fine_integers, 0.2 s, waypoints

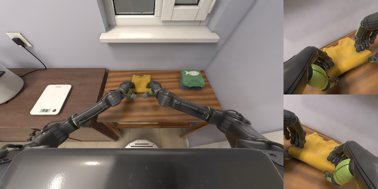R 491 -46 30, 30 30 -91, 95 2 32, 27, tips 15 26 124, 21 68 125, 4 68 125, -13 69 122, -27 71 109. L 490 62 28, 29 -31 -90, -94 6 -32, 27, tips 15 -26 124, 21 -68 125, 4 -68 125, -12 -68 121, -27 -70 110. Base. Head 0 57. Camera 92 0 595, 54 0 -84, 0 -100 0
49125,-4606,2957,20869,22299,6771,2705,1494,2600,12396,2107,6806,12536,399,6803,12521,-1256,6862,12177,-2713,7069,10923,49026,6200,2844,-20348,22844,-6836,2684,1489,-2605,12399,2101,-6808,12500,400,-6769,12512,-1224,-6836,12132,-2720,-7027,10963,0,0,0,8,10016

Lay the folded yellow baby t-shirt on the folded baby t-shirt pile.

49168,-4600,2562,20871,22288,6774,2710,1509,2592,12394,2105,6812,12534,401,6808,12519,-1251,6820,12172,-2789,7016,10925,49005,6103,2399,-20357,22843,-6835,2652,1501,-2590,12400,2097,-6767,12498,400,-6710,12512,-1222,-6842,12129,-2714,-7045,10963,0,2,2,12,10015
